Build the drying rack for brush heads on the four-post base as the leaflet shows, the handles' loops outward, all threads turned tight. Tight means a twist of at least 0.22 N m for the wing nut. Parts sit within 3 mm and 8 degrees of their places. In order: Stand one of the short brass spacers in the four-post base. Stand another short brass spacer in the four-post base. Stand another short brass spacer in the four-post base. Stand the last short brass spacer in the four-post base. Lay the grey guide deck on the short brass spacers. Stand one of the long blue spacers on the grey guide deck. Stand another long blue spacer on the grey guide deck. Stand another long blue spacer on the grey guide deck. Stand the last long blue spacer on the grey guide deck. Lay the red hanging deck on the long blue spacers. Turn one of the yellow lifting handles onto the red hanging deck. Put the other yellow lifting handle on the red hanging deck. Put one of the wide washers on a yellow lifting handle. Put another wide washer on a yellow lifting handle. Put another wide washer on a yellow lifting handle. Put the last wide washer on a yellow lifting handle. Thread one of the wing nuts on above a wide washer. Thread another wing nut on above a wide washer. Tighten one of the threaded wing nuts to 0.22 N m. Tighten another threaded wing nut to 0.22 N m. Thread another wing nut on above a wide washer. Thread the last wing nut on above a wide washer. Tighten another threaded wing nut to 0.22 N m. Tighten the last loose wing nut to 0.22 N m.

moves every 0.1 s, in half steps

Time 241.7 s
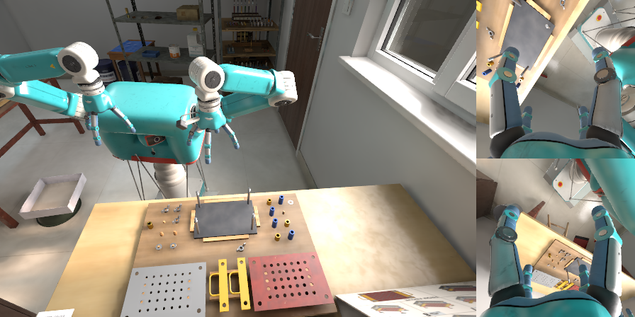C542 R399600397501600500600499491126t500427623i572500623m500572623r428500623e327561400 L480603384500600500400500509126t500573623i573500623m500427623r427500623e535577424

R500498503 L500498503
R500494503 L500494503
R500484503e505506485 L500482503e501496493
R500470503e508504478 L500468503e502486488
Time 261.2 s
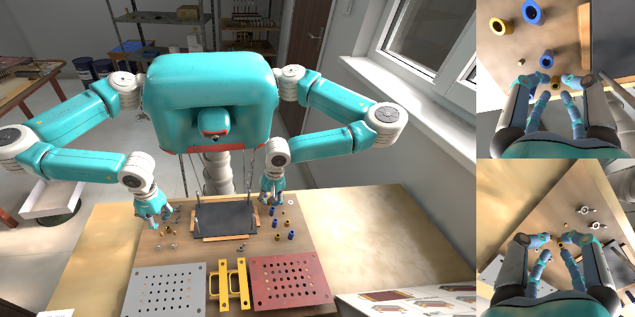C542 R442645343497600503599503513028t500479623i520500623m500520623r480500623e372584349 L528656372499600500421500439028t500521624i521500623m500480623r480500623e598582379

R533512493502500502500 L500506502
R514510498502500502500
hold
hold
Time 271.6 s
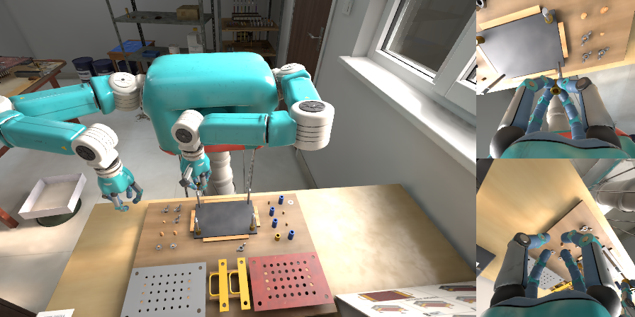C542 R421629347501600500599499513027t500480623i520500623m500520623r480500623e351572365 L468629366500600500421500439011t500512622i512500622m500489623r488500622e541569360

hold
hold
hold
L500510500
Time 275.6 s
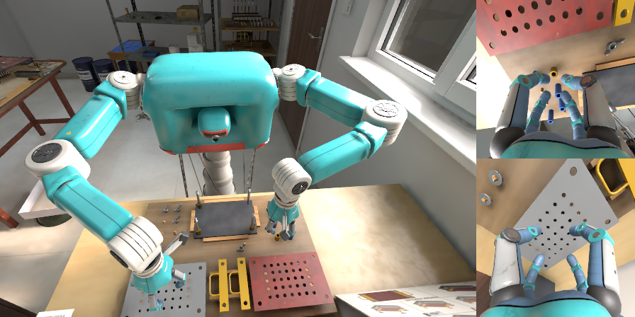C542 R457645298500600499510499400060t500463623i536500623m500536623r464500623e398587341 L531646339499600500421499439027t500520623i521500623m500480623r480500623e593578375

L504508501
hold
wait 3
Rt500498501i503500501m500502501r496500501
Rt500490503i514500501m500511503r486500501
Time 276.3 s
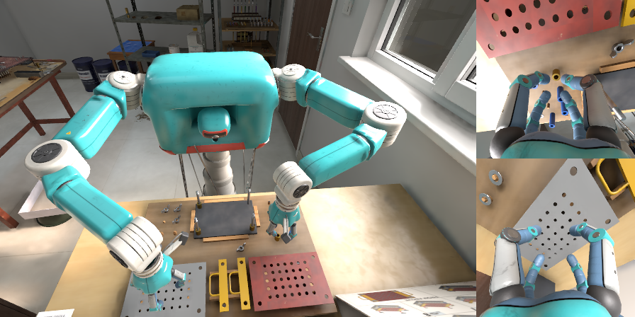C542 R457645298500600499510499400061t500463623i537500623m500537623r463500623e398587341 L532647339499600500421499439027t500520623i521500623m500480623r480500623e593578375

Rt500478503i536500498m500523503r464500498
Rt500470500i550500489m500531500r450500490
Rt500476498i546500485m500527497r454500485
Rt500485497i529500485r471500485
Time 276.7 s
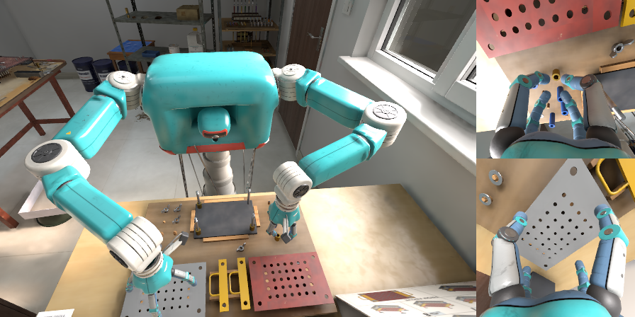C542 R457645298500600499510499400118t500434625i582500618m500565625r417500618e398587341 L531647339499600500421499439027t500520623i521500623m500480623r480500623e593578375

Rt500492498
Ri504500496r496500497
Rt500499500i503500497r497500497
Rt500490495i503500498m500507497
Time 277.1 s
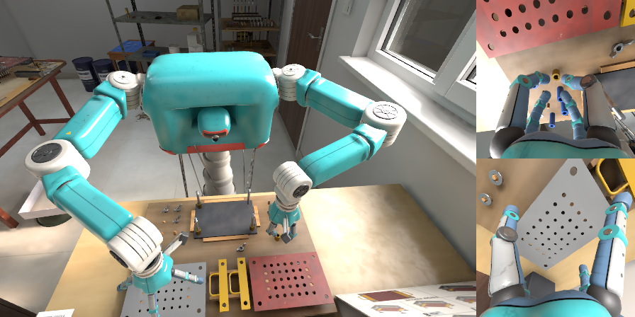C542 R457645298500600499510499400126t500427623i592500612m500573623r406500610e398587341 L531647339499600500421499439027t500520623i521500623m500480623r480500623e593578375

Rt500491495r498500498
Rm500506497r498500498
Ri502500498m500504498r497500497
Ri502500498
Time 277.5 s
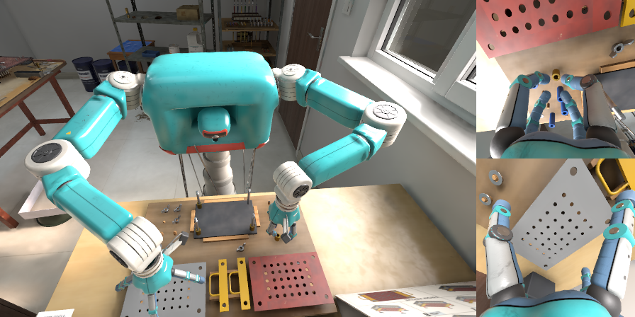C542 R457645298500600499510499400126t500418618i595500610m500580620r403500607e398587341 L531647339499600500421499439027t500520623i521500623m500480623r480500623e593578375

Ri502500498m500502499
Ri502500498
Ri502500498
Ri502500498
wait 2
L498518502
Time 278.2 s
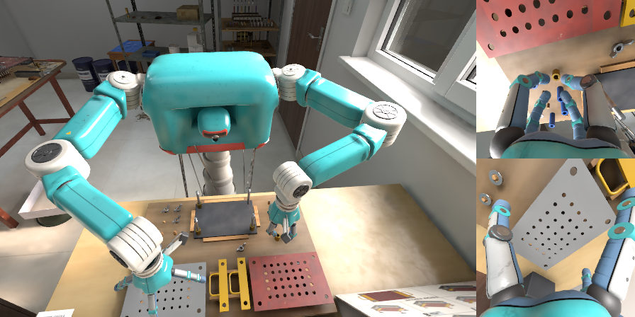C542 R457645298500600499510499400126t500418618i598500606m500581619r402500606e398587341 L531647338499600499421499439027t500520623i521500623m500480623r480500623e593578375

L498538502
R500498500 L500544502
L500536502
L500520502
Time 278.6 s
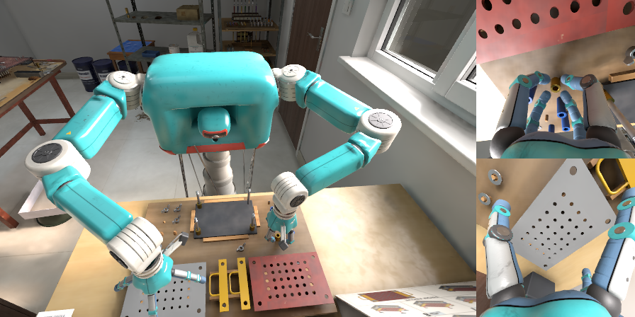C542 R457646297500600499510499400126t500418618i598500606m500581619r402500606e399587341 L531656339499600500421499439027t500520623i521500623m500480623r480500623e592583375

hold
L500496502500500500500
L500496502
Lt500495500i496500500m500503500r504500500
Li495500500m500504500r505500500
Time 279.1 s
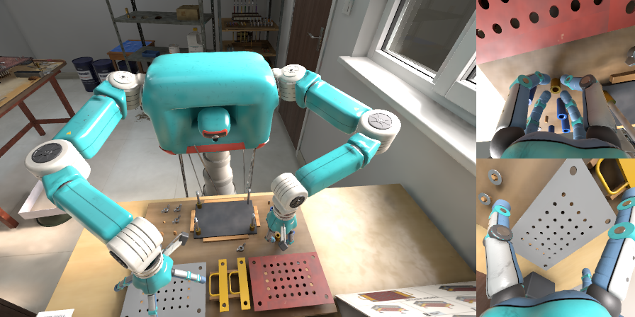C542 R457645297500600499510499400126t500418618i598500606m500581619r402500606e399587341 L531657339499600500421499439024t500518623i519500623m500481623r481500623e592584375

Lt500494500r505500500
Lt500494500i495500500m500504500r505500500
Lt500495500i495500500m500504500r505500500
Lt500494500i495500500m500504500r505500500
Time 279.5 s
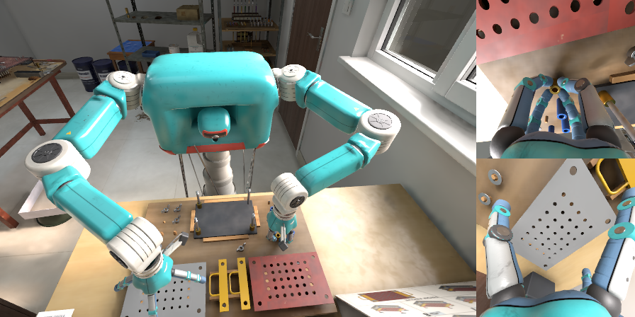C542 R457646297500600499510499400126t500418618i598500606m500581619r402500606e399587341 L531656338499600500421499439014t500513624i515500624m500485623r487500623e592584375

Lt500500499i497500500m500504500r506500500
Li500500499r501500499
Lt500493496i492500496m500506497r507500496
Lt500488495i486500493m500511494r513500493
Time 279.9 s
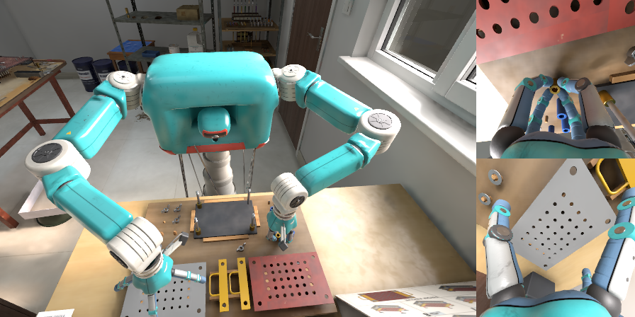C542 R457646297500600499510499400126t500418618i598500606m500581619r402500606e399587341 L531657339499600500421499439012t500512623i514500623m500487623r488500623e592584375

L500494502r512500493
L500472502
L497448506i485500492m500512493r513500493
L487432522t500489494i484500491m500513492e502460500
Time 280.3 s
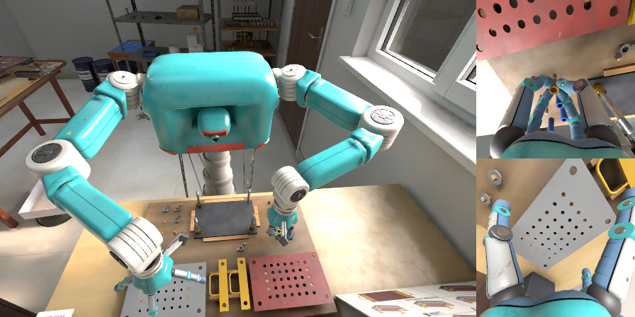C542 R457645297500600499510499400126t500418618i598500606m500581619r402500606e399587341 L531650339499600500421499439011t500511623i514500623m500487623r490500623e592581375

L474426539m500514492e496454497
L462430553
L455442562
L452450568
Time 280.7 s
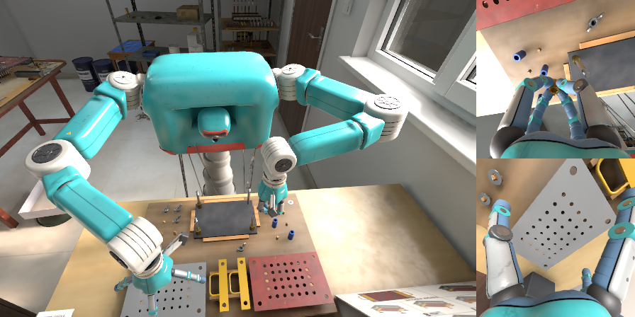C542 R457646297500600499510499400126t500418618i598500606m500581619r402500606e399587341 L522636351500600500421499439010t500510623i513500623m500487622r490500623e592572374

L451456572
L449464574
L450472570
L460484557
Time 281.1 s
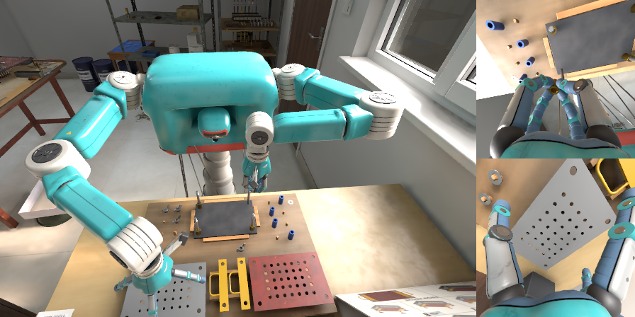C542 R457645297500600499510499400126t500418618i598500606m500581619r402500606e399587341 L512629366500600500421500439010t500510623i513500623m500487622r490500623e585568371

L472496540
L485500522
L495498509
Lt500490495m501514492
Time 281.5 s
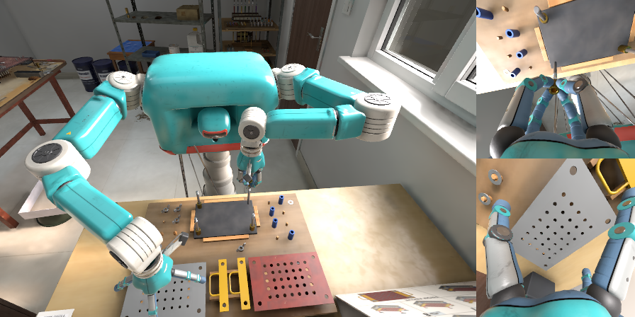C542 R457646297500600499510499400126t500418618i598500606m500581619r402500606e399587341 L509630370500600500421500439010t500510623i513500623m500487622r490500623e582568369

Lm501514492
L500500500m502514492
L498510502m502514493
L497522504m502514493
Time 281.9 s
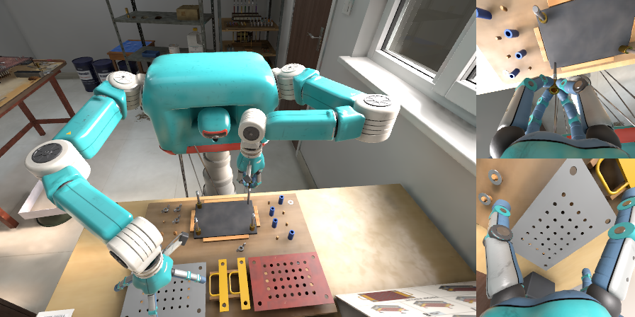C542 R457645297500600499510499400126t500418618i598500606m500581619r402500606e399587341 L509631370500600500421500439010t500510623i513500623m500487622r489500623e582569368

L499522504i484499491m502514493r512499494
L500522502i484499491m502514492r512499494
L500540502i484499491m502515492e496522497
L500558502i484499491m502515492r512499493e499534496
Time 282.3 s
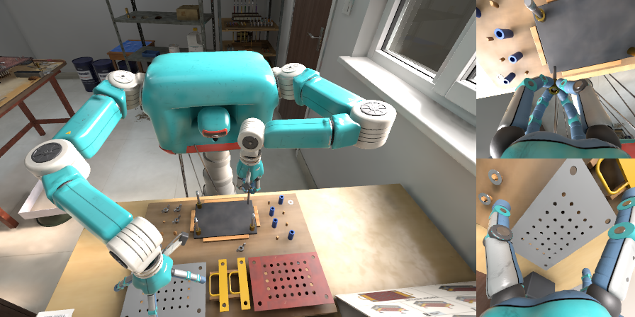C542 R457645297500600499510499400126t500418618i598500606m500581619r402500606e399587341 L509639370500600500421500439010t500510623i513500623m500487622r489500623e581573368

L500568502i483499490m502516491r513499492e494546497
L502570502t501489494i482499490m502516491r514499492e494550499
L499554504t501489494i482499490m502516491r514499492e496536499
L499536504t501489494i482499490m502517491r514499492
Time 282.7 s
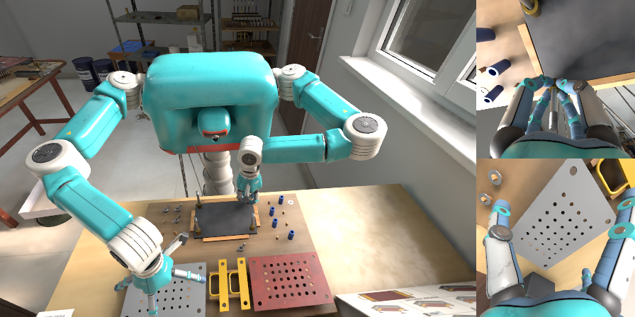C542 R457646297500600499510499400126t500418618i598500606m500581619r402500606e399587341 L509653370500600500421500439010t500510623i513500623m500487622r490500622e580582367

L500516502t501489494i482499490m502516491r514499493
Lt501489494i482499490m503516491r514499493
Lt501489494i482499490m503516491r514499492
L502498502t501489494i482499490m503517491r514499492
R500502502 Lt501489494i482499490m503517491r514499492
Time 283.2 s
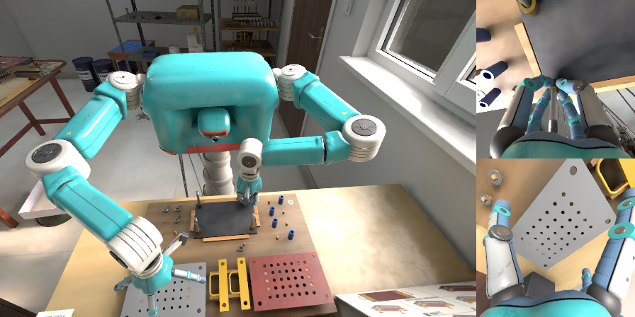C542 R457645297500600499510499400126t500418618i598500606m500581619r402500606e399587341 L509654370500600500421500439010t500510623i513500623m500487622r490500623e580584367

R499522504 Lt501489494i482499490m503517491r513499492
R499544504 Lt501489494i482499490m503517491r513499493
R500550502 Lt501489494i482499490m503517491r513499493
R500542502 Lt501489494i482499490m503516491r513499493
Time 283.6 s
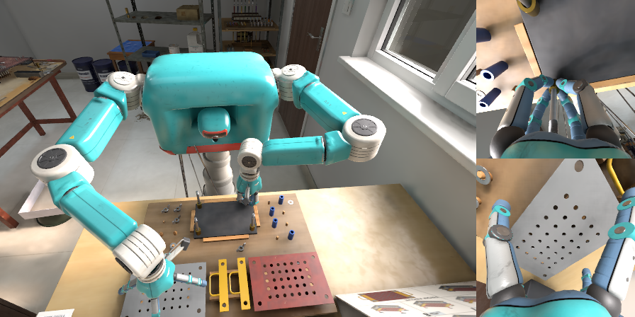C542 R457654298500600500510500400126t500418618i598500606m500581619r402500606e399591342 L509654370500600500421500439010t500510623i513500623m500487622r490500623e580584367

R500524502 Lt501489494i482499490m503516491r513499493
Lt501489494i482499490m503517491r513499493
Lt501489494i482499490m503517491r513499493
Lt501489494i482499490m503517491r513499493
Rt500512505i498500502m500488504r502500502 Lt501489494i482499490m503517491r513499493
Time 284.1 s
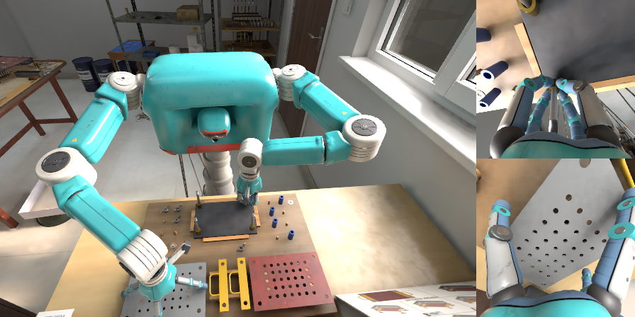C542 R457657298500600499510499400126t500418618i598500606m500581619r402500606e399593342 L509654370500600500421500439010t500510623i513500623m500487622r490500623e580584367

Rt500514505m500487504 Lt501489494i482499490m503517491r513499493
Rr502500502 Lt501489494i482499490m503517491r513499493
Rt500507501m500493501 Lt501489494i482499490m503517490r513498493
Rt500505502i499500501m500491503r501500501 Lt501489494i482499490m503517490r513498493
Rt500517504i496500504m500472505r503500503 Lt501489494i482498490m503516491r513498493
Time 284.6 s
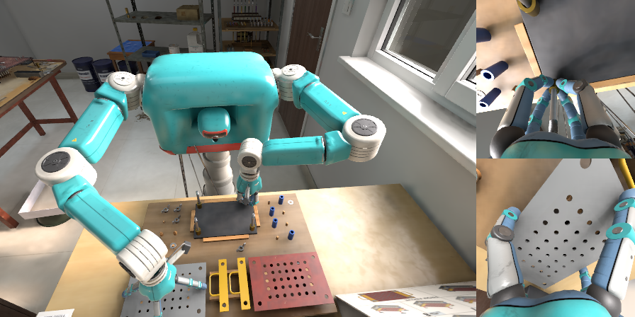C542 R457657298500600499510499400126t500430623i596500608m500570622r404500608e399593342 L509654370500600500421500439010t500510623i513500623m500487622r490500623e580584367

Rt500530504i495500504m500455502r505500504 Lt501489494i482498490m503516491r512498493
Rt500534503i495500504m500450499r505500504 Lt501489494i482498490m503516491r512498493
Rt500535502i495500504m500450498r505500504 Lt501489494i482498489m504516490r512498493
Ri495500504r505500504 Lt501489494i482498489m504516490r512498493
Ri495500504r505500504 Lt501489494i482498489m504516490r512498493
Ri495500504r505500504 Lt501489494i482498490m504516491r512498493
